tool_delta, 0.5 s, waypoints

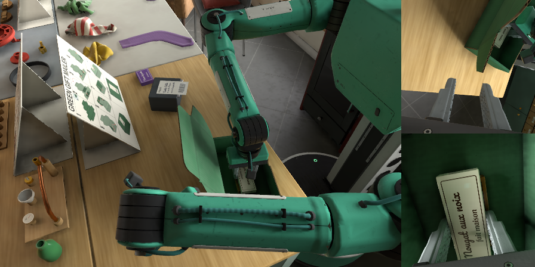R 112 765 472, 1 100 1, -99 1 -14, 44. L -26 562 245, 32 87 38, 77 -48 43, 32. Base. Camera 798, -2 77 64, 100 3 0

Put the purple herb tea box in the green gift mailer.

R500500500500500500518 L501500500501500499500 B500500500
